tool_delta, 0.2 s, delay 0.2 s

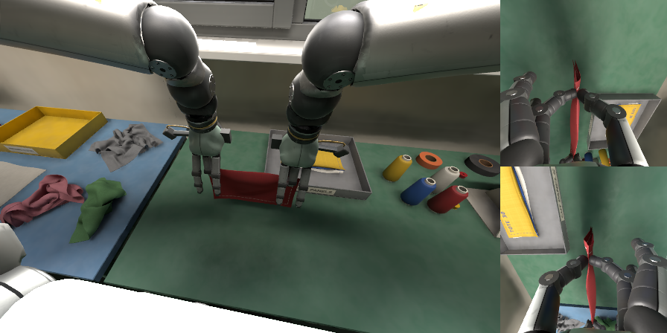R 105 369 302, 2 99 12, -16 13 -98, 0, tips 0 -1 143, 23 78 145, 0 15 144, -23 78 145. L -92 370 335, 2 99 12, 15 -12 98, 0, tips 0 -1 143, 23 -77 145, 0 -17 145, -23 -77 145. Base. Camera 1373, 0 75 66, 100 0 0

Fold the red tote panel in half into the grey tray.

R560476497505500501500t500519489i500500500m500472486r500500500 L439524497495500500500t500482488i500500500m500530485r500499500 B500500500
